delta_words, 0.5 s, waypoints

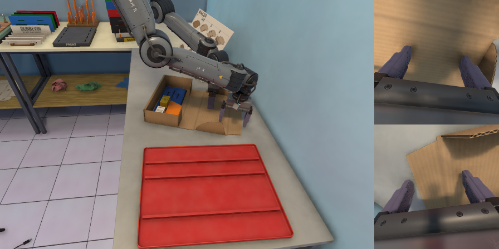R 228 628 754, -6 100 1, -98 -6 20, 94. L 151 632 905, -1 100 0, 20 0 98, 94. Base. Camera 657, 3 66 75, 100 -5 0

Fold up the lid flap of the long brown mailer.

R left 11 down 15 away 2 tipaway 0 L right 2 down 21 near 1 tipaway 0 B500500500
